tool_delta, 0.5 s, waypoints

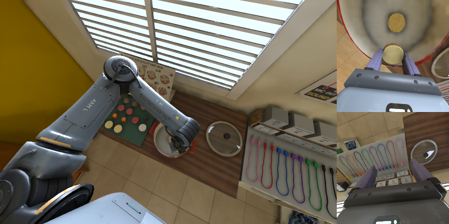R 552 362 -75, 0 100 0, -88 0 48, 94. L 53 665 100, 0 100 0, 94 0 34, 54. Base. Head 29 64. Camera 1558, 0 90 44, 100 0 0

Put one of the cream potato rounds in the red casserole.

R500500500 L499500572500500500494 B500500500
